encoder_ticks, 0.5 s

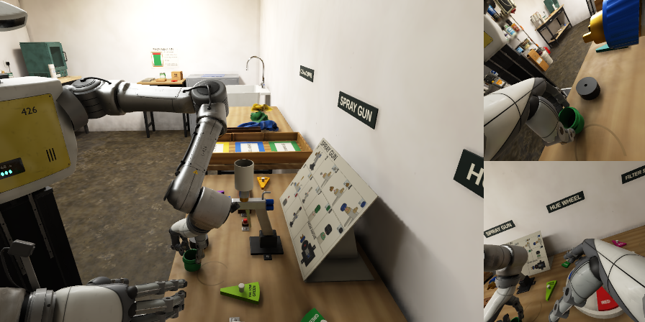R joints 38 52 -41 99 -87 28 -149, 616 -61 200, -8 84 -53, 97 18 13, 104, tips 9 -10 133, 25 112 135, 7 113 135, -11 113 131. L joints 84 42 -98 99 121 -83 -126, 513 163 47, 0 0 -100, 99 -17 0, 43, tips 14 -20 134, 26 -80 136, 6 -80 136, -11 -44 71. Torso joints 706. Base. Camera 938 -295 596, -45 80 -40, 87 49 -1
2475,2637,1580,3170,1057,2361,349,104,9,-10,133,25,112,135,7,113,135,-11,113,131,3005,2527,930,3172,3423,1102,613,43,14,-20,134,26,-80,136,6,-80,136,-11,-44,71,706,0,0,2048

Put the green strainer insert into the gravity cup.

2475,2637,1580,3170,1057,2361,349,104,9,-10,133,25,112,135,7,113,135,-11,113,131,3008,2531,931,3176,3425,1101,615,26,15,-32,132,25,-73,134,6,-74,134,-11,-44,67,706,0,0,2048
